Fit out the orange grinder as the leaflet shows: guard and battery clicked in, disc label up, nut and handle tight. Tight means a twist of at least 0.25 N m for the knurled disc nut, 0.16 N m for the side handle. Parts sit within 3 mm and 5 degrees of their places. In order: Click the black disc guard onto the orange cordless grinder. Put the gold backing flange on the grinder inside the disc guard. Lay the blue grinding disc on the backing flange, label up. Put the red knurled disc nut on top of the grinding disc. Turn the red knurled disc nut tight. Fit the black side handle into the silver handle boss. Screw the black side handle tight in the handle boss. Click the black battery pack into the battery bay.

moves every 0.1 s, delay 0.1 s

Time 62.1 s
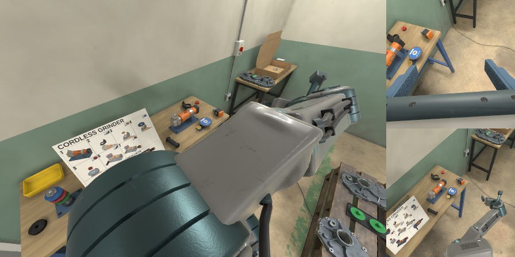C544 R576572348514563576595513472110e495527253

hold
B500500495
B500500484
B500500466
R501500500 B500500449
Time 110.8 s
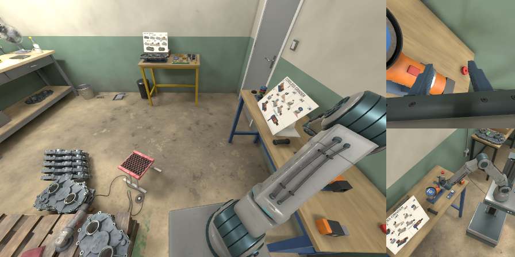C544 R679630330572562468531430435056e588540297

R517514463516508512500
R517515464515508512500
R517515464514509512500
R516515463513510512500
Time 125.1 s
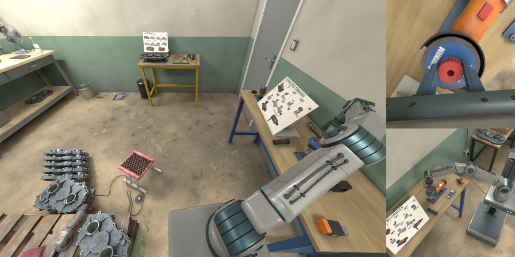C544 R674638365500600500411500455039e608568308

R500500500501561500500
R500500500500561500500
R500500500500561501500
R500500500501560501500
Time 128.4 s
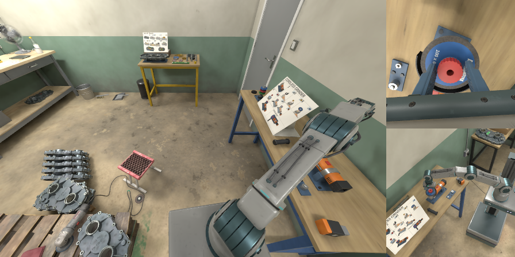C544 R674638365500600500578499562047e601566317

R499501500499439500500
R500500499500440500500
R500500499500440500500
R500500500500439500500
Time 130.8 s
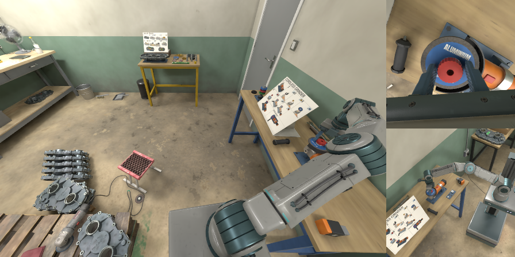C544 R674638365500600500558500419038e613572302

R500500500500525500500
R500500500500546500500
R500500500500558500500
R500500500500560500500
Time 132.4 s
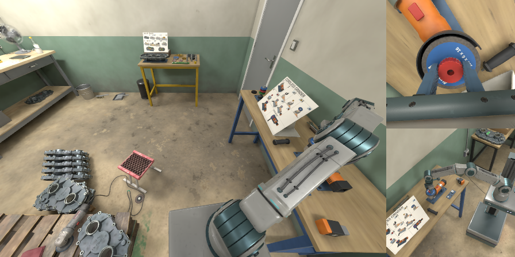C544 R674638365501600499425501566038e605567312

R501500500501561501500
R501500500501561500500
R501500500501560500500
R501500500501560500500e497499504
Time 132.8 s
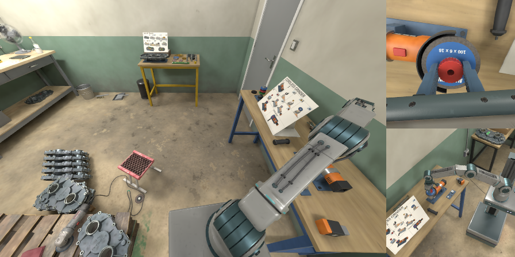C544 R674638365500600499500501600038e603567315

R501500500501561500500
R501500500501561500500
R500500500501561500500
R500500500501560500500
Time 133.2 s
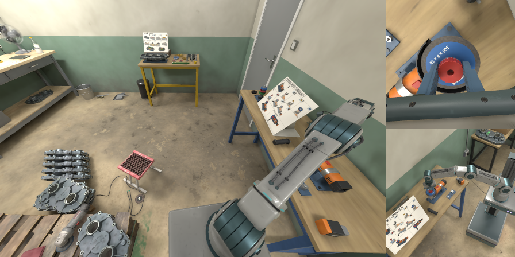C544 R674638365500600499574501567038e601567318

R500500500501560500500
R500500500501557500500
R500500500500538500500
R500500500500516500500
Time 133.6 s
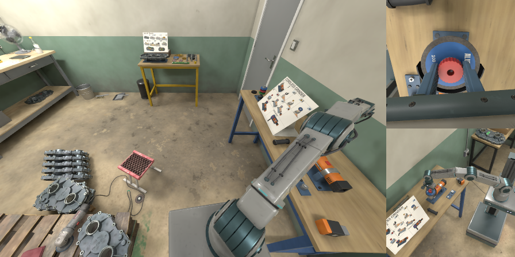C544 R674638365500600500600500494038e599567321

hold
hold
R500500500500498500510
R500500500500493500509
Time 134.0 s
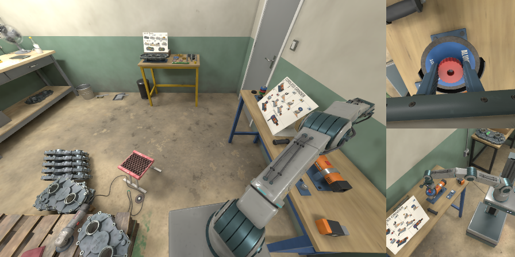C544 R674638365500600500599500489046e599567321

R500500500500474500500
R500500500500454499500
R500500500500442499500
R500500500500440500500
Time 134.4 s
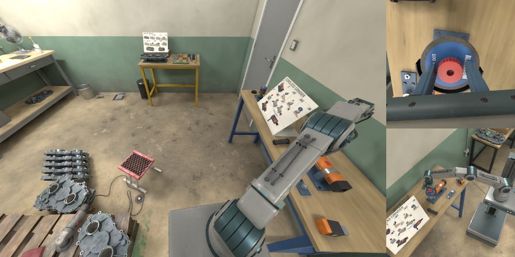C544 R674638365501600500592499540047e600567319

R500500500499440500500
R500500499500440500500e507500489
R499499500500439499500
R500499499500439499500
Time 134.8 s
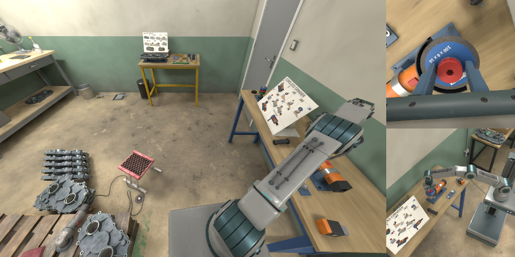C544 R674638365500600500531500595047e602566315

R500500500499439500500
R500501500499440500500
R500501500500440500500
R500500500500440500500
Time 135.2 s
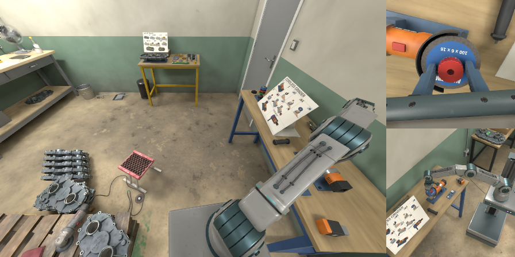C544 R674638365500600500451500587047e604567313

R499499500500439500500
R500500500500439499500
R500499500500440499500e506501490
R500500500500440499500
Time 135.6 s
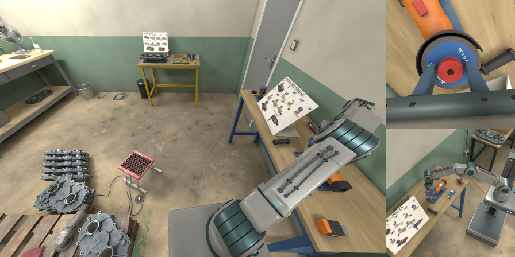C544 R674638365500600500402500521047e607567310

R500500500499440500500
R499500500499439500500
R499500500500439500500
R500500499500440500500
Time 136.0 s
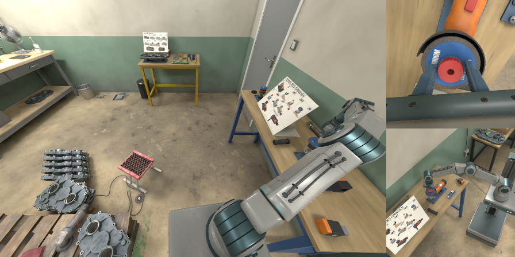C544 R674638365500600500419500441047e609569307

R500500499500440499500
R500500501500440499500
R500500500500440500500
R500500500500439500500
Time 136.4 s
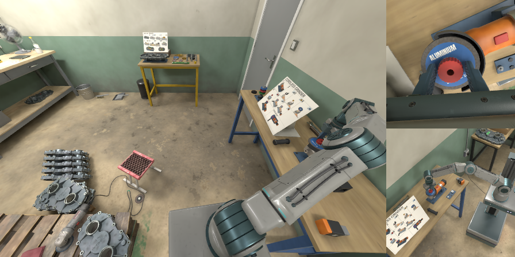C544 R674638365500600500488500401047e611570305

R500500500500439500500e507506492
R500500500500443499500
R500500500500460500500
R499500500500480500477
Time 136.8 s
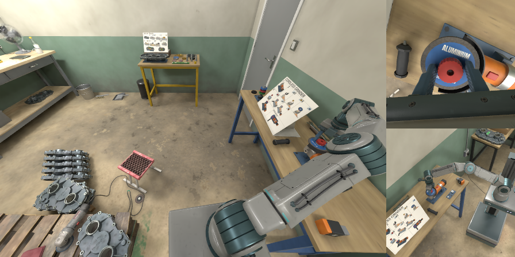C544 R674638365500600500559500419047e613572302

hold
R499500500500504500500
R500500500500525500500
R500500500500546500500
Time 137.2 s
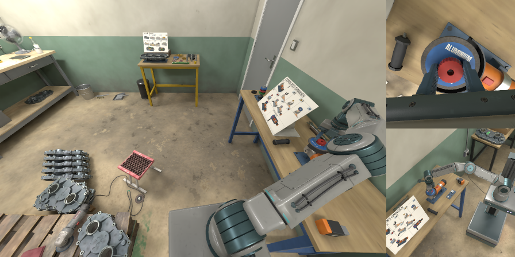C544 R674638365500600500553500415039e612572302

R500500500500558500500
R500500500500560500500
R500500500501560500500
R500500500501561500500
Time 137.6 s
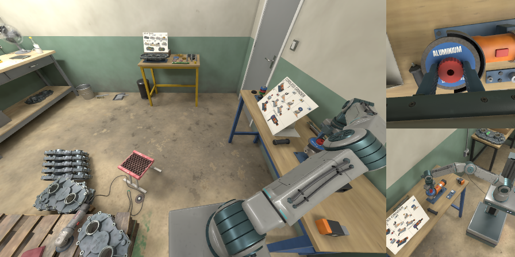C544 R674638365500600500475500403039e610570305

R500500500501561500500e497497504
R500500500501561500500
R500500500501560500500
R500500500501561500500
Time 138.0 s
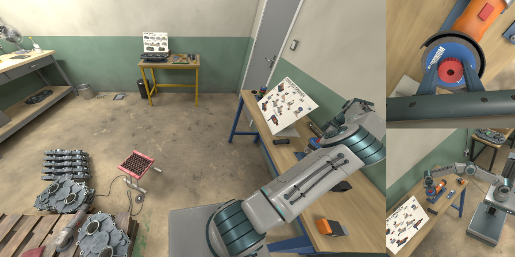C544 R674638365500600500411500454039e608568307

R500500500501561500500
R500500500501561500500
R500500500500560500500
R500500500500560501500
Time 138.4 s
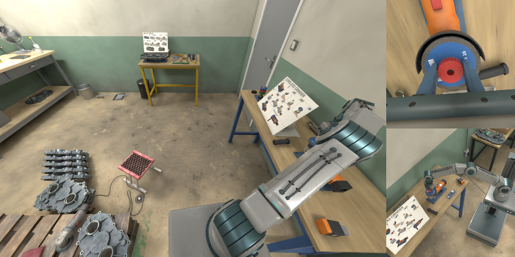C544 R674638365500600500406500535039e606567310

R500500500500560501500
R500500500501561501500
R500500500501561501500e496499505
R500500501501561500500
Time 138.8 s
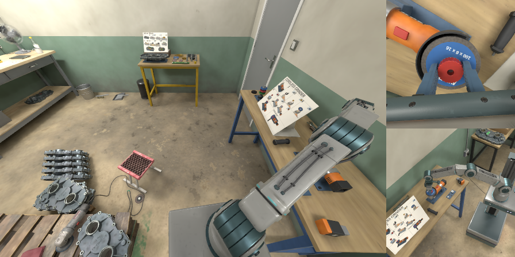C544 R674638365500600500464500593039e604567313

R500500501501560501500
R500500501501560501500
R500500501501560500500
R500500500501561500500
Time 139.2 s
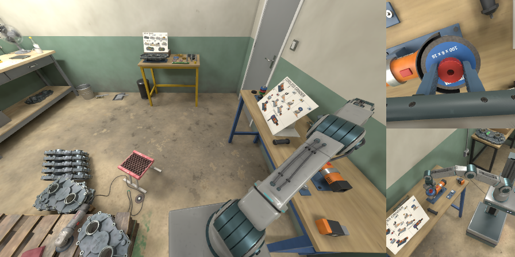C544 R674638365500600500544500590039e602567317

R500500500501561500500
R500500500501561500500e496499505
R500500501500560500500
R500500501500557500500
